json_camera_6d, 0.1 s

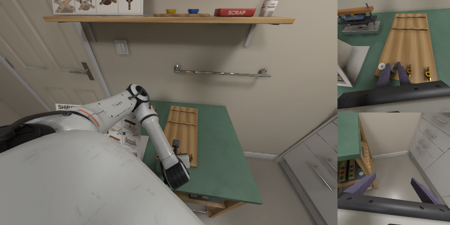R 483 491 333, 38 13 92, 85 35 -40, 128. L 6 215 601, -7 9 99, 99 -7 8, 25. Base. Head 42 42. Camera 1377, 0 -74 -67
{"right": {"position": [0.483, 0.491, 0.333], "rotation": [0.375, -0.926, -0.027, 0.847, 0.355, -0.397], "gripper": 0.128}, "left": {"position": [0.006, 0.215, 0.601], "rotation": [-0.077, -0.994, 0.083, 0.994, -0.071, 0.081], "gripper": 0.025}, "base": [0.000, 0.000, 0.000], "head": [0.734, 0.733]}

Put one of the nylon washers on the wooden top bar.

{"right": {"position": [0.483, 0.491, 0.333], "rotation": [0.376, -0.926, -0.027, 0.847, 0.355, -0.397], "gripper": 0.128}, "left": {"position": [0.006, 0.214, 0.602], "rotation": [-0.078, -0.993, 0.086, 0.994, -0.071, 0.081], "gripper": 0.015}, "base": [0.000, 0.000, 0.000], "head": [0.732, 0.733]}
